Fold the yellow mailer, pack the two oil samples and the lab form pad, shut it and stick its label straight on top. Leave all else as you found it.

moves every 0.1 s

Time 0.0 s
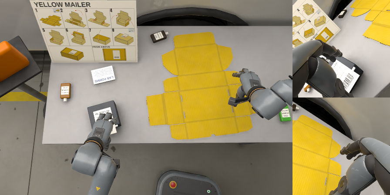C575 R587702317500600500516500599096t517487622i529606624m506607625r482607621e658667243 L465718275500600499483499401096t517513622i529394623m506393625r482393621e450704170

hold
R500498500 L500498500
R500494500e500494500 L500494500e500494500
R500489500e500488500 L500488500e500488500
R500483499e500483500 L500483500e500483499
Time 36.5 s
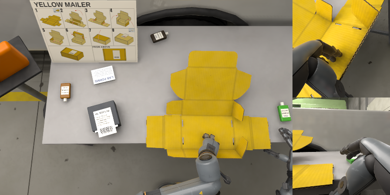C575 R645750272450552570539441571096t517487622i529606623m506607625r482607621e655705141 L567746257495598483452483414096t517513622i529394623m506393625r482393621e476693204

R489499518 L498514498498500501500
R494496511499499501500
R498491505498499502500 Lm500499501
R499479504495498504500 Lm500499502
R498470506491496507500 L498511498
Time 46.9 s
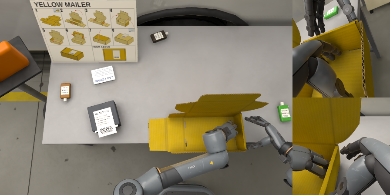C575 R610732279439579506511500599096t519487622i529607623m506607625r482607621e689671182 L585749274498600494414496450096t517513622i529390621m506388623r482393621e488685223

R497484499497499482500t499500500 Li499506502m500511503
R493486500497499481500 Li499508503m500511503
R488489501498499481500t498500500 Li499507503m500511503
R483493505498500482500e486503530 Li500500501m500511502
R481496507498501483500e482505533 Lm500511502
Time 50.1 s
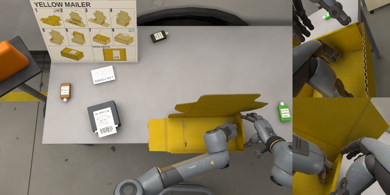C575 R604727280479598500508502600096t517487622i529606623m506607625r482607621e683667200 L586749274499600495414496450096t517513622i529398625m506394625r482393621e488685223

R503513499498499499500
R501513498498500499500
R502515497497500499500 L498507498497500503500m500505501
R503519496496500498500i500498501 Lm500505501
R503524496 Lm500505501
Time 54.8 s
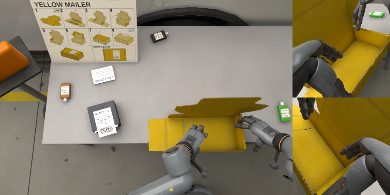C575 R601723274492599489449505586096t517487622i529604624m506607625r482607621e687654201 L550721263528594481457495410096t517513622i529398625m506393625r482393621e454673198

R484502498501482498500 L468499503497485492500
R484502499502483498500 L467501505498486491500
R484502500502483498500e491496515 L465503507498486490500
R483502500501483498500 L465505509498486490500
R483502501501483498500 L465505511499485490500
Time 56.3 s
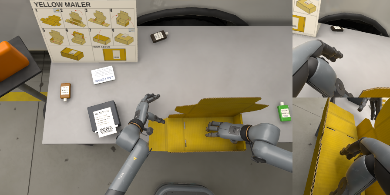C575 R583745275505600494406507534096t517487622i529604624m506607625r482607621e669662220 L515738306575564519526499403096t517513622i529398625m506393625r482393621e458686187

R503516500500500497500 L505511548501498499500e520500544
R504514499500500497500 L505504529e512497527
R506514498499500497500
R506514498
L500501502
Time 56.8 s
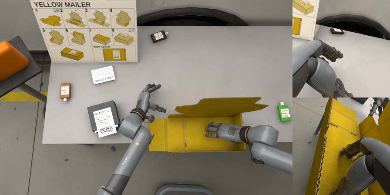C575 R584747275505600496406506533096t517487622i529604624m506609623r482607621e669663220 L517739315574564520527500404096t517513622i529398625m506393625r482393621e464686200

Rm500498502
Rm500498503
hold
hold
R504513499m500498503 L500503503
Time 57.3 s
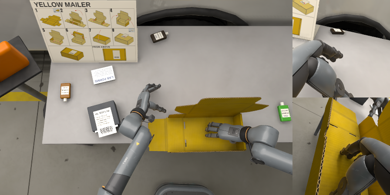C575 R583747275504600497406505533096t517487622i529604624m506608624r482607621e669663219 L517739316574564520527500404096t517513622i529398625m506393625r482393621e464686199

L500503504
hold
hold
Rm500498503
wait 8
Rm500499501
hold
hold
hold
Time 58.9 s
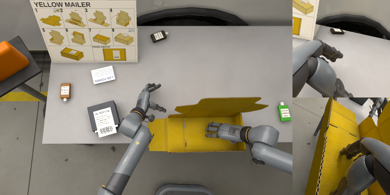C575 R583747275504600497406505533096t517487622i529604624m506607624r482607621e669663219 L517740316574564520527500404096t517513622i529398625m506393625r482393621e464686200

L514503500500500499500
L528503499500500498500
L526503499500499498500
L516503498
Rm500498502 L508506485500497499500
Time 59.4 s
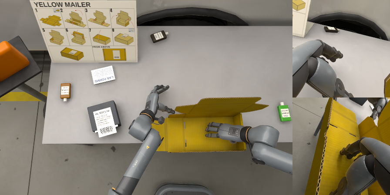C575 R584747275504600497406505533096t517487622i529604624m506608624r482607621e669664219 L527740314575562522528500404096t517513622i529398625m506393625r482393621e470693197

L504507472500495498500
R504513499 L507507468500493497500
L515506472501493497500
L522506480501492497500t499503499
L527505487501492496500
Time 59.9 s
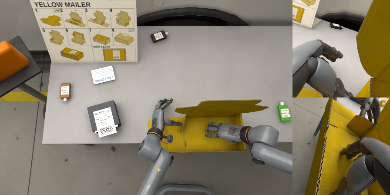C575 R583747275504600497406505533096t517487622i529604624m506607624r482607621e669663219 L534741299575558533541500409096t517511622i529398625m506393625r482393621e481708177

L529504496501491496500t500504499
L529503505502491497500
L526503516501491498500e550510503
L522504521501491498500e545505511
L514502514e528502507
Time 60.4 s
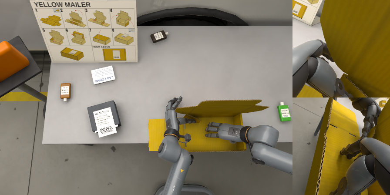C575 R583747275504600497406505533096t517487622i529604624m506607624r482607621e669663219 L547742304571553546555500416096t516515621i529398625m506393625r482393621e507715174

Rm500498503 L503499503501500501500t501499501
L491491487502505505500t501498501
L482485475502509507500
Rm500497502 L469487473501510505500t501498501
L458492476500509502500
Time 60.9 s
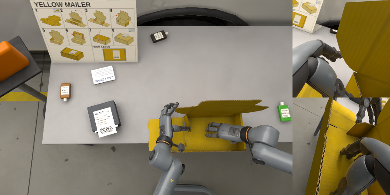C575 R584747275504600497406505533096t517487622i529604624m506607625r482607621e669663219 L537736294572557540544507411096t517513622i529398625m506393625r482393621e493713168

L453495478500507501500t500499500
L454495478499506501500
L462496477499506501500
L472498475
Rm500498501 L487503465500502500500
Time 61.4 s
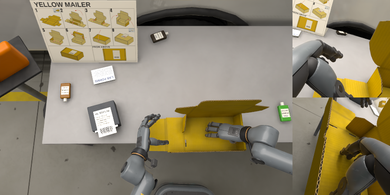C575 R583747275504600497406505533096t517487622i529604624m506607625r482607621e669663219 L517734279574559533536507407096t517512622i529398625m506393625r482393621e465697157

L500507455
L507509451500503501500
L509511451500506501500
Rm500498502 L509513451500508502500
L508514452501509502500
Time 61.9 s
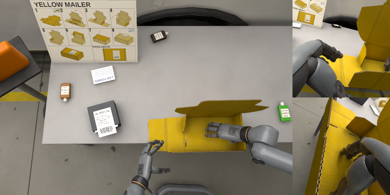C575 R583747275504600497406505533096t517487622i529604624m506607624r482607621e669664219 L520738250575560527527509404096t517513622i529398625m506393625r482393621e464688136

L508513456501508501500
L508511462500507501500
L507507478500505501500
L508503495
L520502505
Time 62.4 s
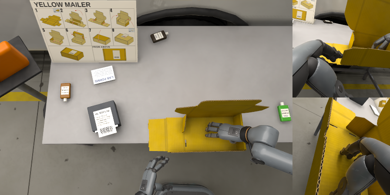C575 R583747275504600497406505533096t517487622i529604624m506607624r482607621e669664219 L525742236576561521519511402096t517513622i529398625m506393625r482393621e462680128

Rm500497503 L531502508
L526501507
L513501507499501500500
L503500520499504500500
L498499534498507499500
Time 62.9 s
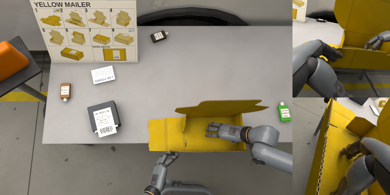C575 R584747275504600497406505533096t517487622i529604624m506608625r482607621e669663219 L534741242577561518515510402096t517513622i529397625m506393625r482393621e466688132

L504498539497509499500
L515498535497509500500
Rm500498501 L526499523497509501500i501494498e488502546
L532499511497509500500i501493497e494502537
L531500497497509500500i501493497e497500524
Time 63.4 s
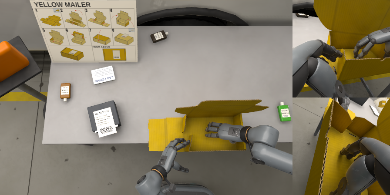C575 R583747275504600497406505533096t517487622i529604624m506607624r482607621e669664219 L545740253579561501498505400096t517513622i529395624m506393625r482393621e456688158

L526501487498508500500e497498513
L517501488498506500500e498498507
L509500495e498498505
L499500504e495494508
L489501512e493491510
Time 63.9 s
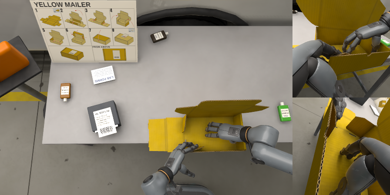C575 R583747275504600497406505533096t517487622i529604624m506607624r482607621e669664219 L550740249579561494491502400096t517513622i529394623m506393625r482393621e455686163

L479501518502498501500e495493504
L473501518504494501500e499499491
L472503510507490501500i500498499
L475504503509486501500i500499500
L475505499510484501500
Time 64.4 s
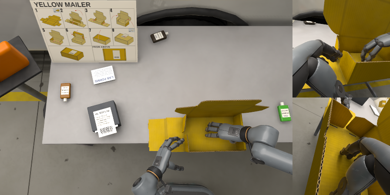C575 R583747275504600497406505533096t517487622i529604624m506607624r482607621e669664219 L537741255577562515507514401096t517513622i529395624m506393625r482393621e458689153

L476506499510485502500
Rm500497503 L485505500506490502500
hold
hold
hold
hold
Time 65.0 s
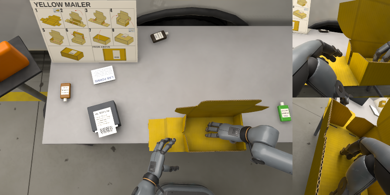C575 R583747275504600497406505533096t517487622i529604624m506607625r482607621e669664219 L532742255574561528519522404096t517513622i529394623m506393625r482393621e470695139

Rm500498502
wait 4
Rm500498501
hold
hold
L487505505505496502500
L474510508510491504500
L470512509512489505500
